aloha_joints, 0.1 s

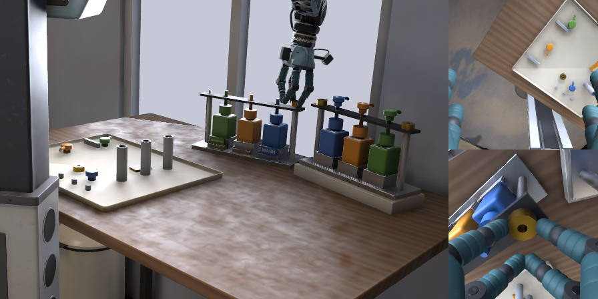R joints 80 59 -106 49 -70 74 -41, 492 -512 171, -7 14 -99, -89 -46 0, 21, tips 19 -19 130, 19 18 131, -19 7 131, -19 -4 131. L joints 114 38 -95 95 -71 98 -33, 472 144 452, 0 0 -100, 0 -100 0, 112, tips 19 66 131, 19 -66 131, -19 -66 131, -19 66 131. Torso joints 842. Base. Camera -1075 -464 478, 96 7 -28, 9 -99 6
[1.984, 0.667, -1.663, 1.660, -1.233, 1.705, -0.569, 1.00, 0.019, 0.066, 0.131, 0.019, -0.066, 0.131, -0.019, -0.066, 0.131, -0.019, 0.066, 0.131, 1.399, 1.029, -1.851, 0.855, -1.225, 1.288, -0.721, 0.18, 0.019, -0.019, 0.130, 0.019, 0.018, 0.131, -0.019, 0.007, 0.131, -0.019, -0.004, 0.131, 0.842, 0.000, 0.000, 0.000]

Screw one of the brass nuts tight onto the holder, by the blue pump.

[1.984, 0.666, -1.662, 1.660, -1.233, 1.705, -0.569, 1.00, 0.019, 0.066, 0.131, 0.019, -0.066, 0.131, -0.019, -0.066, 0.131, -0.019, 0.066, 0.131, 1.447, 1.076, -1.926, 0.931, -1.162, 1.166, -0.047, 0.05, 0.019, -0.010, 0.128, 0.019, 0.001, 0.124, -0.019, -0.008, 0.123, -0.019, 0.011, 0.122, 0.841, 0.000, 0.000, 0.000]
